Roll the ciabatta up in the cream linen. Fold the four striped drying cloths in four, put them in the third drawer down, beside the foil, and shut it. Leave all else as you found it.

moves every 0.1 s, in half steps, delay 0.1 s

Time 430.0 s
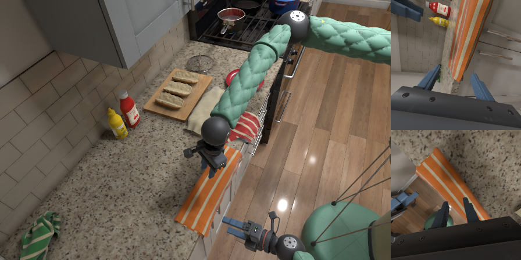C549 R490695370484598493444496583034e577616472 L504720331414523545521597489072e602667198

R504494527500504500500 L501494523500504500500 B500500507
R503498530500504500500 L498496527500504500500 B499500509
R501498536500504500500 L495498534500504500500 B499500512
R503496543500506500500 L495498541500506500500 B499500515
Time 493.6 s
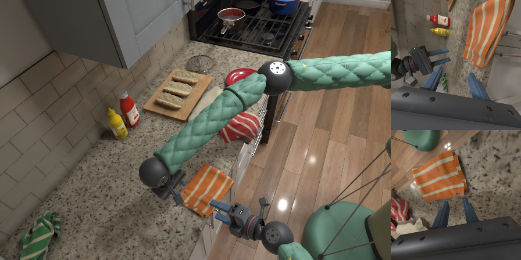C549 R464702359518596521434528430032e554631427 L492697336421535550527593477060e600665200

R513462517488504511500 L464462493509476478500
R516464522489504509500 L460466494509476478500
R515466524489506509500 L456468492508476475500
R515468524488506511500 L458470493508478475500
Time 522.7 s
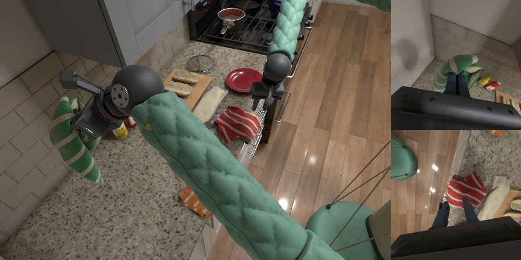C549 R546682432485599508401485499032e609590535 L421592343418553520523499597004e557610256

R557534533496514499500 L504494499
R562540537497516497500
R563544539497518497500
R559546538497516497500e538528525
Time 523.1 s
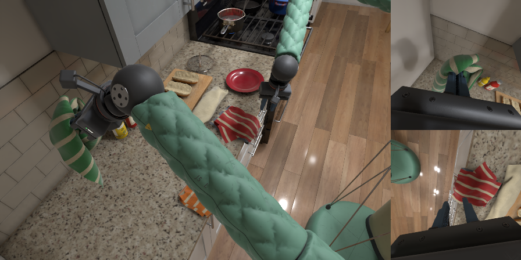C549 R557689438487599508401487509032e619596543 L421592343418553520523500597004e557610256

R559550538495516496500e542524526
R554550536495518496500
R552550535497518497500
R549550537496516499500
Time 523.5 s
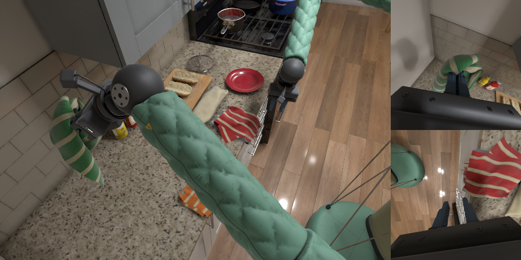C549 R569701447491599506403490523032e630602549 L421592343418553520523500597004e557610256

R544552539496516499500
R539556542500510506500
R535560543504504514500e536524514
R533564542505502518500e536522514
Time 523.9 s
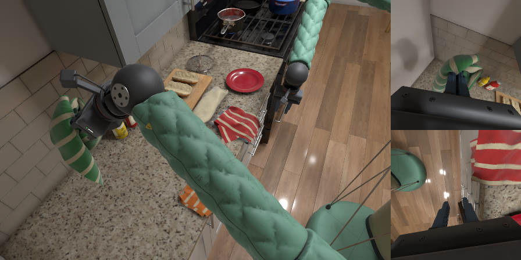C549 R578714456488599505406487531032e642608554 L421592343418553520523500597004e557610256

R530564543507500519500
R530570545507500519500
R526568542507500519500
R526570542506500521500
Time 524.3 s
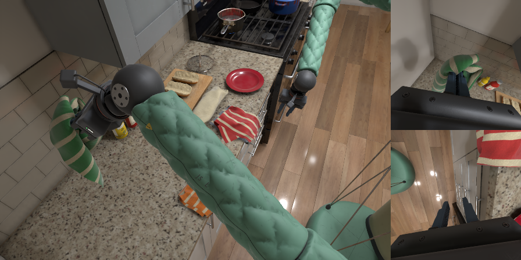C549 R584729466475596510409473531032e652614557 L421592343418553520523500597004e557610256

R524568537506498521500
R523564533507498519500
R521558528507500519500e497526497
R520554523507502523500
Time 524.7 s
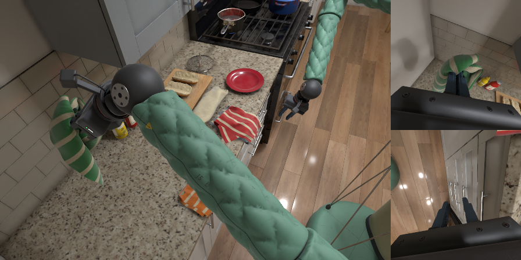C549 R589744475461591514414459529032e657621558 L421592343418553520523500597004e557610256

R518550516509502526500
R519548514510504528500
R517544514512504529500
R517542512512504529500
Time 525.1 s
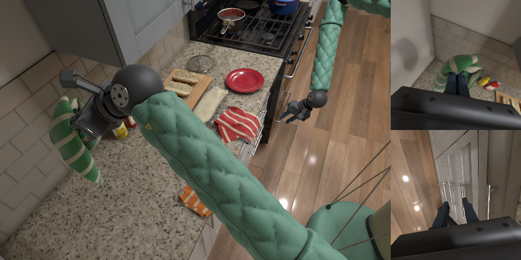C549 R593756479444581521424441527032e656630556 L421592343418553520523500597004e557610256

R518538510511504531500e495564482
R521538507513504531500e494568479
R522534505512506529500
R517530499510504528500
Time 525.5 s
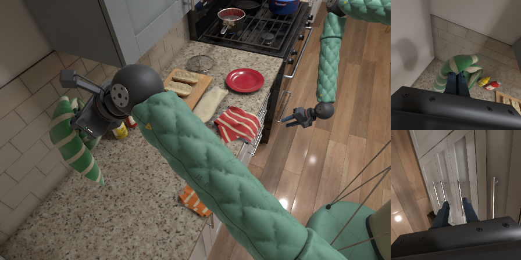C549 R597765481429564529440423523032e655643552 L421592343418553520523500597004e557610256

R518528497510504526500
R514518496508504520500
R509510497506502514500
hold
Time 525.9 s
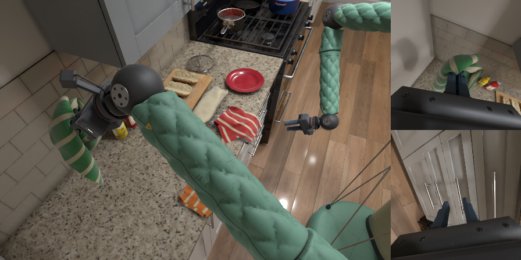C549 R600771481419548535456412519032e653654547 L421592343418553520523500597004e557610256

R503498499
hold
hold
hold
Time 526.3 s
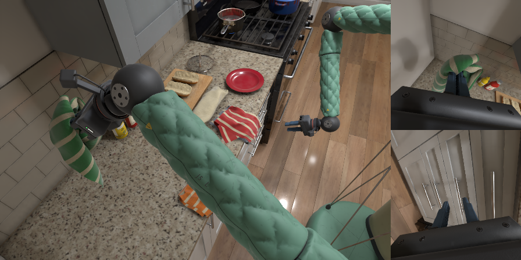C549 R600771481419547535457412519032e653654547 L421592343418553520523500597004e557610256

hold
R498512506502502501512
R496530513
R491552522500502500500e481526481
R488568532500504500500e476532476
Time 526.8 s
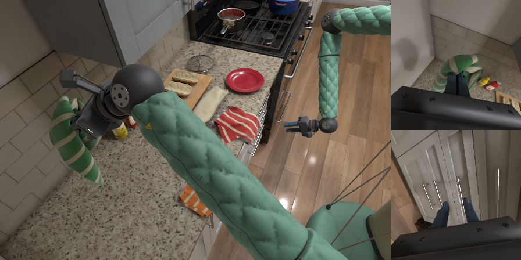C549 R599778484420547537457412519044e652657545 L421592343418553520523500597004e557610256

R485578535500506500500e476538471
R484582537500506500500e478542470
R485586539500506500500e479546466
R485584539e482546465
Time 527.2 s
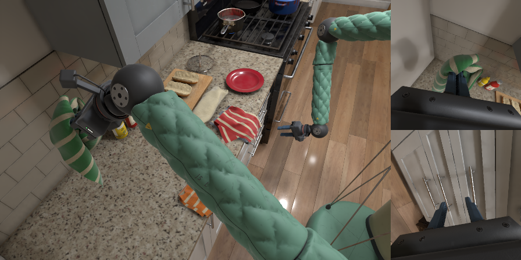C549 R594799494421546540459411521044e648666539 L421592343418553520523500597004e557610256

R486580537501504498500e484546465
R487574534501506498500e484546465
R490558526e487538469
R495536517500502500500e491526476
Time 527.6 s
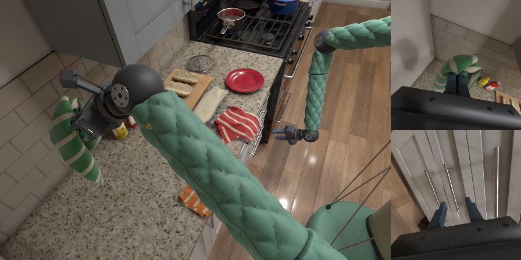C549 R592813500422546542459411522044e645675532 L421592343418553520523500597004e557610256

R498516508500502500500
hold
hold
hold
hold
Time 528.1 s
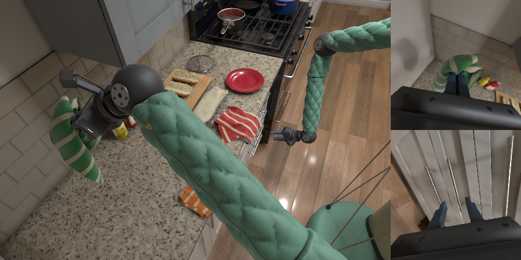C549 R591816501423547543459411522044e645677531 L421592343418553520523500597004e557610256

hold
hold
hold
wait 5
R492502504500500500494
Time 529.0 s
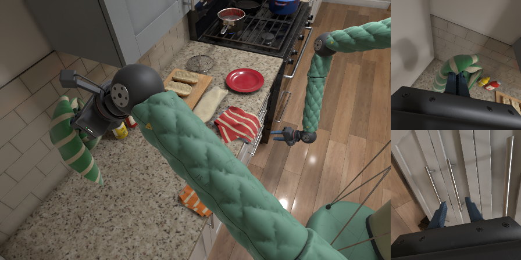C549 R591816501423547543459412522044e645677531 L421592343418553520523500597004e557610256

R484510510
R472516514501498503500
R464522520501496503500
R457526524501496503500
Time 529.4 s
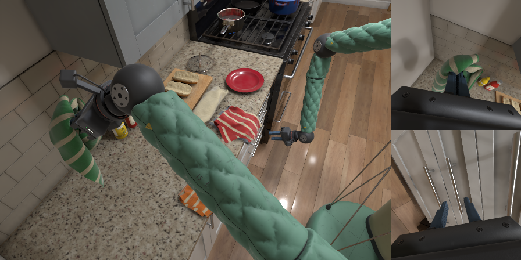C549 R586819504422546542460411522038e644679529 L421592343418553520523500597004e557610256

R454526525501496503500e476520471
R455522523e474520471
R457520522e477518474
R468516515
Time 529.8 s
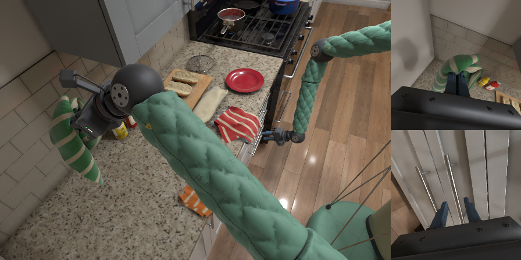C549 R576825510420544541461410520038e640682524 L421592343418553520523500597004e557610256

R478508510
R489500507
hold
R501496498
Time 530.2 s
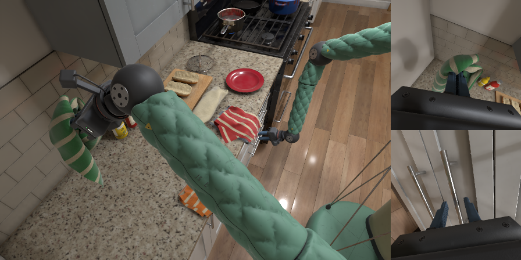C549 R572828512420544541460410520038e639683523 L421592343418553520523500597004e557610256

hold
hold
hold
R502496501500500500462
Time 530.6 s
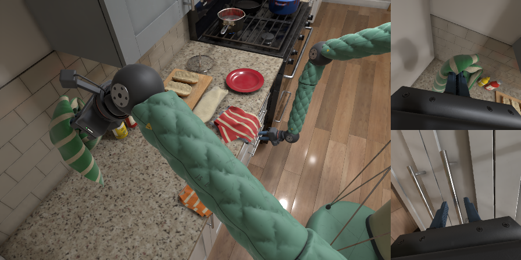C549 R572828512420545541460410520038e639683522 L421592343418553520523500597004e557610256

hold
R501496498
hold
hold
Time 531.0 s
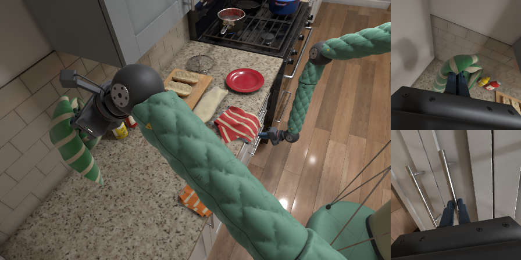C549 R572827512420544541461410520012e639683523 L421592343418553520523500597004e557610256

R503500497
hold
hold
R503500497500500500500
hold
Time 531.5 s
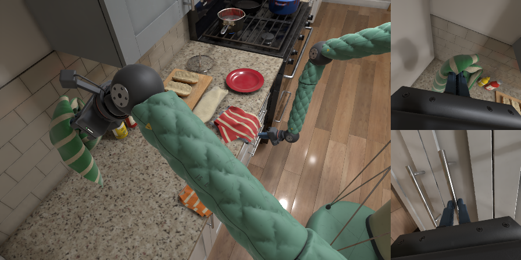C549 R572827512420544541461410520012e639683523 L421592343418553520523500597004e557610256

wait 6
R508500494
R516500490
R531500483
R546500475
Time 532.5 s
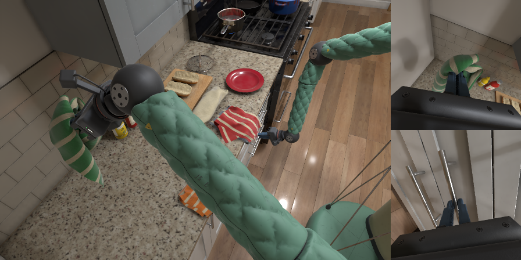C549 R572827512420544541461410520012e639684523 L420592343418553520523500597004e557610256

R561500467
R571500462
R566500464
R553500471
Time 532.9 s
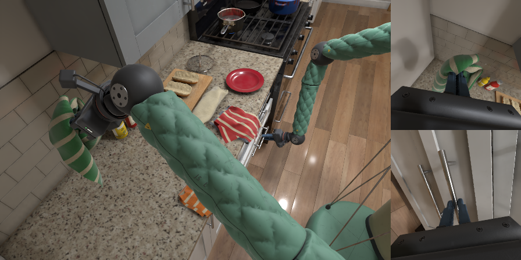C549 R583827506420543541462410520012e644685524 L421592343418553520523500597004e557610256

R548500474
R548498474
R551498472
R553498471
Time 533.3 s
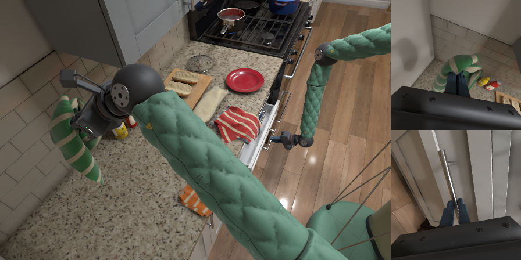C549 R592827502420544541461410520012e648686524 L421592343418553520523500597004e557610256

R553498471
R553498471
R553498471
R551498472
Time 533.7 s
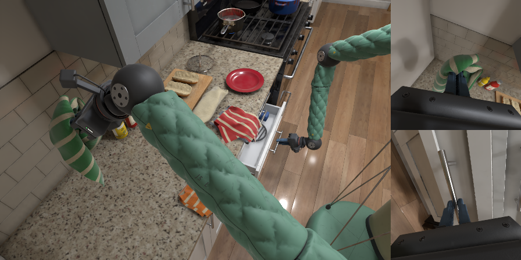C549 R602827496420544541461410520012e652689524 L421592343418553520523500597004e557610256

R551498472
R552496470
R552496470
R552496470
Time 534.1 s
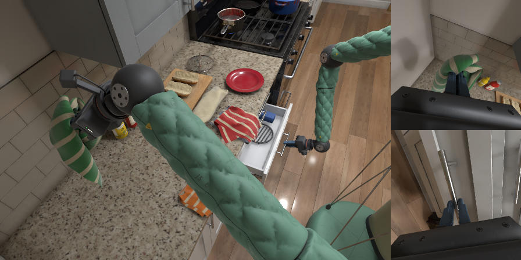C549 R612827491420544541461410520012e656691524 L421592343418553520523500597004e557610256

R552496470
R553496471
R551496472
R546496473
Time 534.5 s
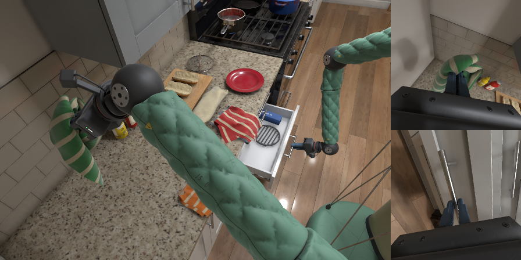C549 R622827486420544541461410520012e660693523 L421592343418553520523500597004e557610256

R539496477
R529496482
R519496487
hold
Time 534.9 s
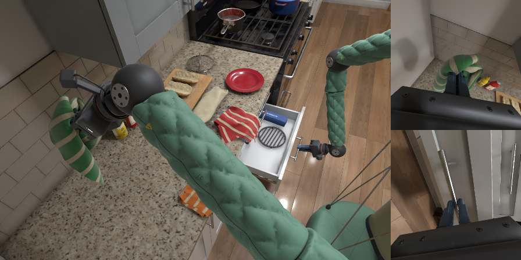C549 R629827483420544541461410520012e663695522 L421592343418553520523500597004e557610256

hold
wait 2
R509496492
R511496491
R516496490
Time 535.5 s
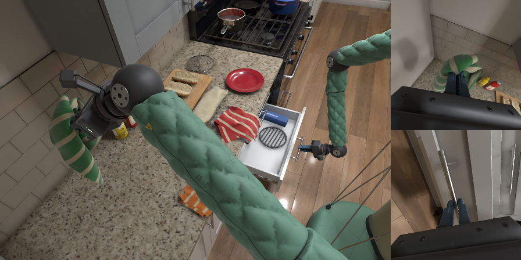C549 R630827482420544541461410520012e663695522 L421592343418553520523500597004e556610256

R516496488
R516496488
R516496488
R514496490
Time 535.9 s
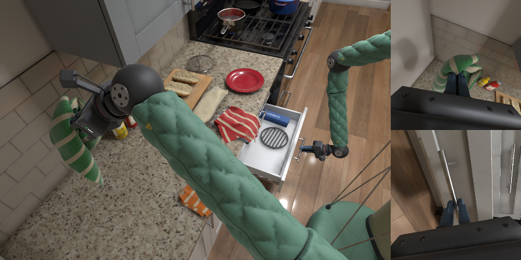C549 R632827481420544541461410520012e664696522 L421592343418553520523500597004e557610256

R516496488
R516496488
R516496488
R516496488
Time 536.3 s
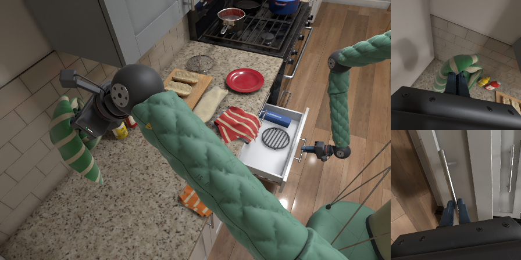C549 R634827480420544541461410520012e665696521 L421592343418553520523500597004e556610256

R516496488
R516496488
R514496490
R514496490
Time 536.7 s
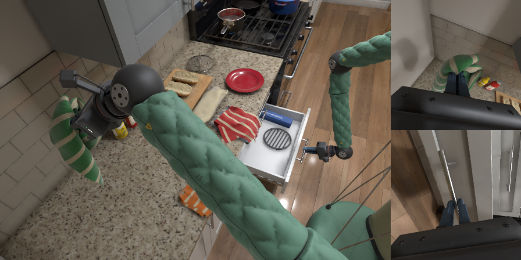C549 R637827479420544541461410520012e666697521 L421592343418553520523500597004e556610256

R514496488
R516496488
R516496488
R516496488
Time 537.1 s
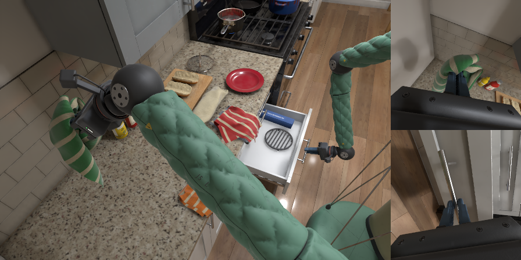C549 R639827478420544541461410520012e667698521 L421592343418553520523500597004e556610256

R516496488
R516496488
R516496488
R516496488
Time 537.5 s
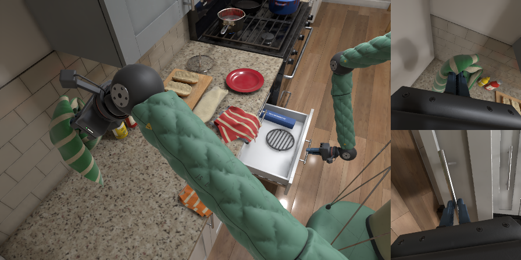C549 R641827477420544541461410520012e668698520 L421592343418553520523500597004e556610256

R516496488
R514496488
R514496488
R514496488
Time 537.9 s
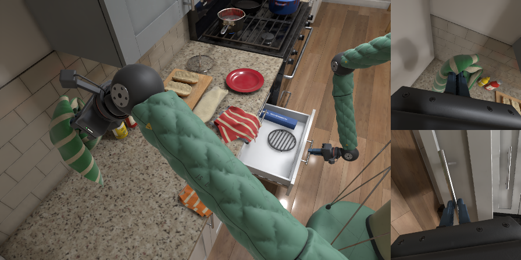C549 R643827476420544541461410520012e669699520 L421592343418553520523500597004e556610256

R516496488
R516496488
R516496488
R516496488
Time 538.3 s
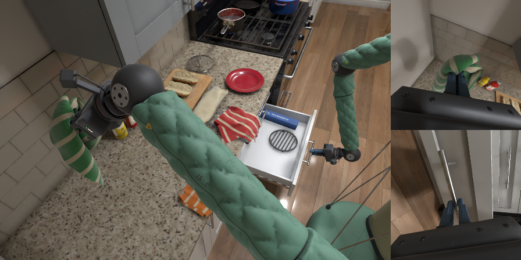C549 R645827474420544541461410520012e670700519 L421592343418553520523500597004e556610256

R516496488
R516496488
R516496488
R514496488
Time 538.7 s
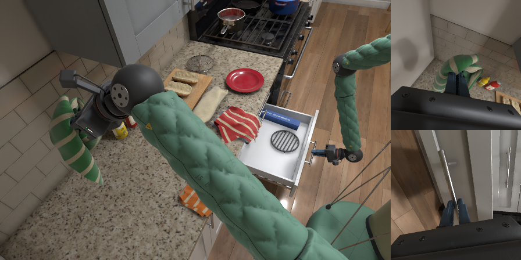C549 R648827473420544541461410520012e671700519 L421592343418553520523500597004e556610256

R514496488
R514496488
R516496488
R516496488
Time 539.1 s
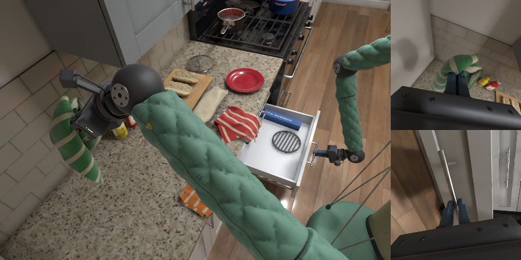C549 R650827472420544541461410520012e672701518 L421592343418553520523500597004e556610256

R516496488
R516496488
R516496488
R514496488
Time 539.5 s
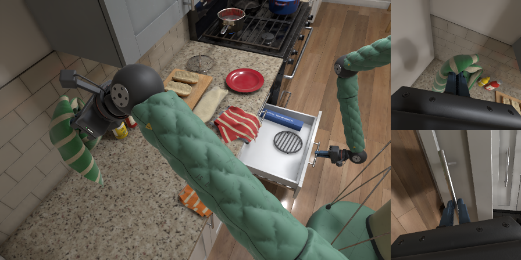C549 R652827471420544541461410520012e673702517 L421592343418553520523500597004e556610256

R514496488
R514496488
R514496488
R514496488
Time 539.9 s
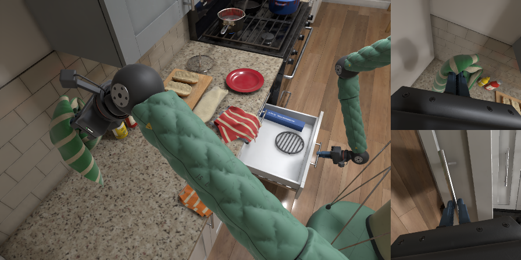C549 R654827470420544541461410520012e674702517 L421592343418553520523500597004e556610256

R514496488
R516496488
R516496488
R516496488
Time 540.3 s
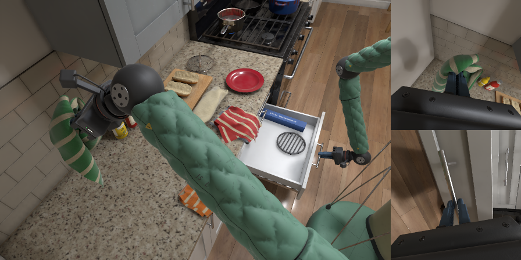C549 R656827469420544541461410520012e675703516 L421592343418553520523500597004e556610256

R514496488
R514496488
R514496488
R516496488
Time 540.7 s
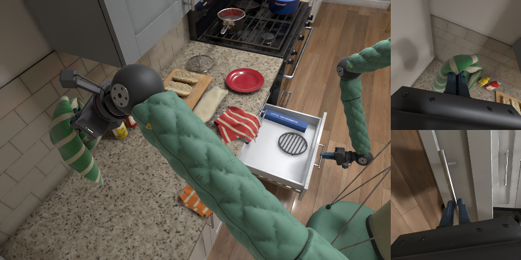C549 R659827468420544541461410520012e676704516 L421592343418553520523500597004e556610257

R516496488
R514496488
R514496488
R514496488
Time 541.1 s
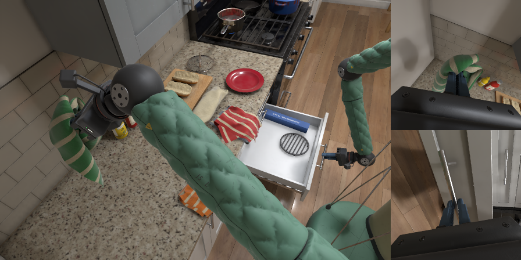C549 R661827466420544541461410520012e677704515 L421592343418553520523500597004e556610257

R514496488
R512496489
hold
hold
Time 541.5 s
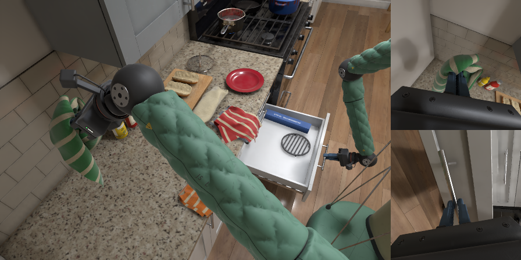C549 R663827466420544541461410520012e678705515 L421592343418553520523500597004e556610257

R501498498500500500500
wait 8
R501498498500500500534
hold
hold
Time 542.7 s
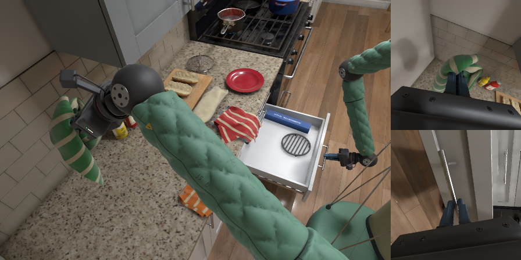C549 R663827466420544541461410520012e678705515 L421592343418553520523500597004e556610257

hold
hold
hold
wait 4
R500498500
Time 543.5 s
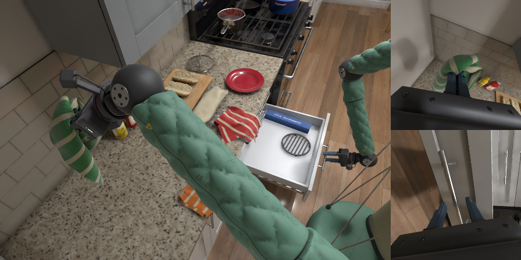C549 R663827466420544541461410520046e678705515 L421592343418553520523500597004e556610257

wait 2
R518492489
R534482479500498500500
R536468480499498497500
R525456487497498495500
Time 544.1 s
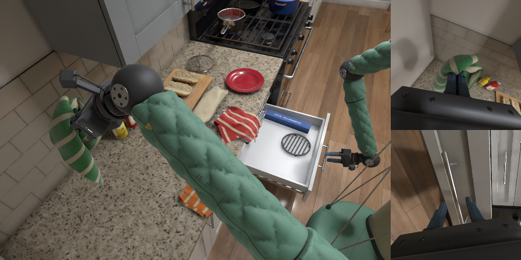C549 R667825463420545541460411520046e680704516 L421592343418553520523500597004e556610257

R508440494497496495500e487464540
R496424501496496492500e479448552
R488410505495496490500e478434562
R485406508495496490500e484428564
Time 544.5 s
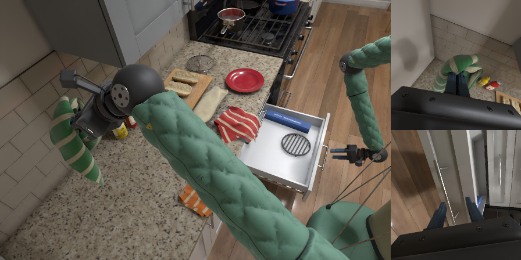C549 R668811462422550538454414522046e678694526 L421592343418553520523500597004e556610257

R480406508497494491500e486424563
R479410508496494492500e487424559
R474422510496494492500e487428553
R469430513497494491500e490426551
